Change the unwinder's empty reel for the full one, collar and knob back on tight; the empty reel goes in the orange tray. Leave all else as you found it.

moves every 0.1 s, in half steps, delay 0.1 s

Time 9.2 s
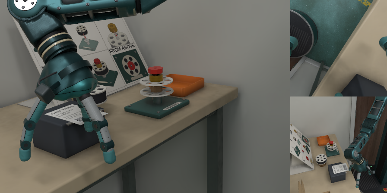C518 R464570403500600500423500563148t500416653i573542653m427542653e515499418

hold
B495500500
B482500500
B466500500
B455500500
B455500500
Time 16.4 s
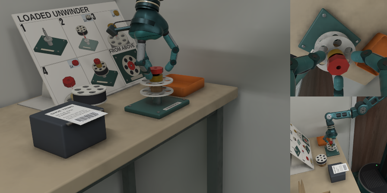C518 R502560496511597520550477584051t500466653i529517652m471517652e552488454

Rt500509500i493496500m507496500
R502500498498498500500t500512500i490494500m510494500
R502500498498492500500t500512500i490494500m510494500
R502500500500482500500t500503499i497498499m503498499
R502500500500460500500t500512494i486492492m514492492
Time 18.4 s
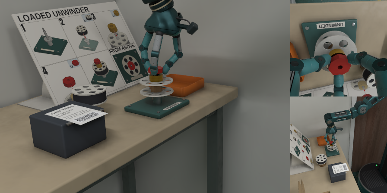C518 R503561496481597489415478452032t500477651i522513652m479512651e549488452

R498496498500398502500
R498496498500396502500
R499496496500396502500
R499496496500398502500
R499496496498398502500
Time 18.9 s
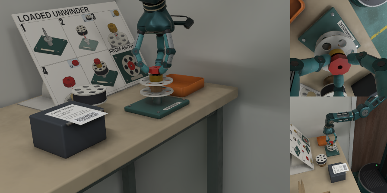C518 R502561496498598478489478403032t500476651i522512652m479512651e552494449

R499496496498400502500
R501496496500418502500
R502496498500442502500m529485482
R502496498498468502500m529485482
R504496499498488502500m529485482
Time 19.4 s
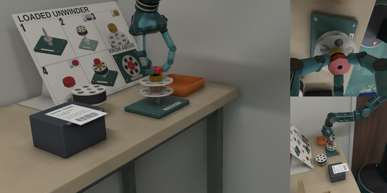C518 R502561496513598483555478420032t500476651i522513652m479512651e554495448

Rm529485482
Rm529485482
Rt500517492i476486486m522488488
Rt500506498i491495497m508496497
R504496499498504500500t500499500i501500500m499500500
R504498499498510500500t500499500
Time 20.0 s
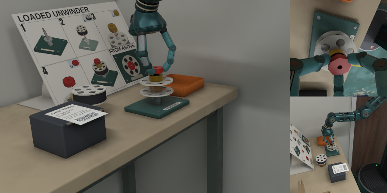C518 R502560496513598483557478421034t500475652i522513652m478513652e555496449

R504498499500520500500t500499500i502501500m499501500
R504498499500540500500t500499499m499500499
R504500497498562500500t500496499i505503500m496502499
R502500498498584500500t500494500m495503500
R502500500500598500500
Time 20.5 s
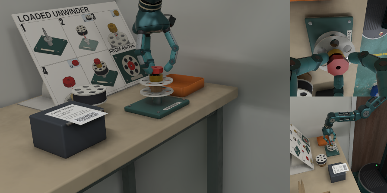C518 R503560496504597478517478404044t500470651i526515652m474515651e554495449

R502500500500602500500i502501500
R502502500500604500500
R500500500500604500500
R502498498500604500500
R502498498500604498500
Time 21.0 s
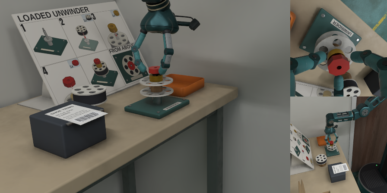C518 R503560496484597484432478431049t500467652i528516652m471517652e550491450

R500500498500604498500
R500500498500602500500
R502500498500602500500
R502498498500604500500
R500498498498604500500
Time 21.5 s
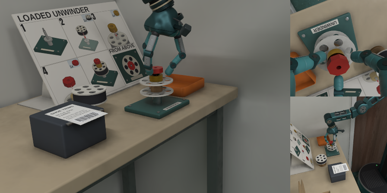C518 R503560496478597504404478516049t500467652i528516652m471517652e547484454

R500500498498604500500
R500500498500604500500
R500500498500604500500
R500500498500604500500
R498498500500604500500
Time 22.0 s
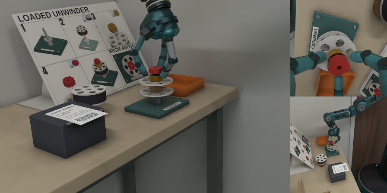C518 R503560495491597521458477588049t500467652i528516652m471517652e548483456

R498498500498604500500
R498500502498602500500
R498502502500602500500
R498500502500604502500
R498500500500604502500
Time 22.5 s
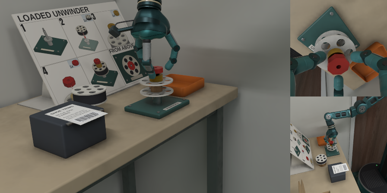C518 R503560496511598519547478585049t500467652i528516652m471517652e551488455

R498500500500604500500
R498500502500602500500
R500502502500604500500
R500500502502600500500
R500500500502582500500
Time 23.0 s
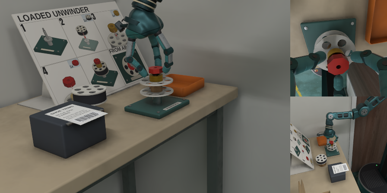C518 R503560496522597502597478511049t500467652i528516652m471517652e555493451

R498500500500560502500
R500500500500532502500
hold
R500500500
hold
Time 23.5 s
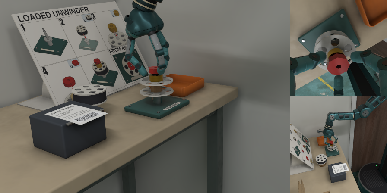C518 R503560496521598496596478484049t500467652i528516652m471517652e555495450

Rt500502501i499499501m501499501
R498498500500498498500t500507501i494496501m506496501
R498498500499496496500t500512500i490494500m510494500
R498500500502490498500t500512500i490494500m511494500
R500502500500482500500t500507497i491495496m508495496
R502502498500462500500t500515492i480489489m520489489
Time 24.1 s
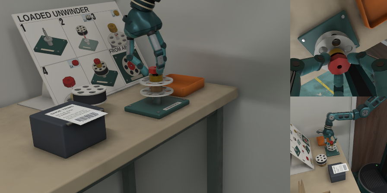C518 R502560496523597499597477494034t500475653i522513653m477513653e554494451

R502502498500438500500t500524486i470482479m530483479
R502500498500416500500t500525487i469482479m531482480
R502498500500404498500t500519491i475486485m524486486
R504498499500398498500t500519491i474485485m525486486
R504498499500396500500t500522489i471484482m528484483
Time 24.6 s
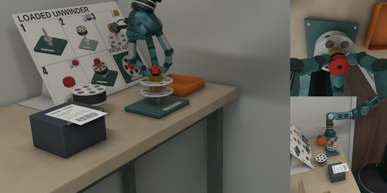C518 R502560495518597515576476560032t500476651i521512652m479512652e553491453

R504498501498396500500t500524488i469482479m530483480
R502498502500396498500
R502498502500396498500
R503498504500396500500
R503498504500396500500
